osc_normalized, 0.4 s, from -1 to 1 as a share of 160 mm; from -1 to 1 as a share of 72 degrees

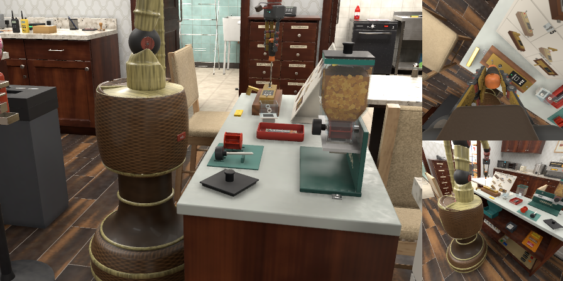R 418 433 1008, 0 0 -100, 84 -54 0, 31. Base. Camera 1109 -1416 1241, -45 83 -33, 88 48 0

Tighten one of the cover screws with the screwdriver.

[0.003, 0.002, -0.001, 0.001, -0.003, 0.684, 1.00, 0.000, 0.000, 0.000]
